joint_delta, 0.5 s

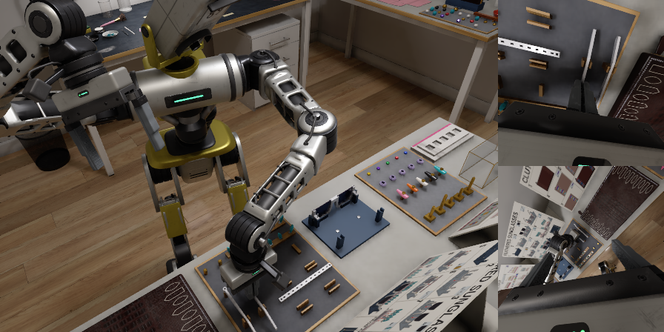R joints 123 41 -72 95 -75 103 -93, 431 -152 433, 40 19 -90, -36 -87 -34, 110. L joints 87 7 -99 64 91 -81 73, 520 12 49, 0 0 -100, 28 -96 0, 3. Torso joints 345. Base. Camera 935 -95 799, -72 21 -66, 32 94 -5

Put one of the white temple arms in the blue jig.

L554535539548525438510497 B500500500
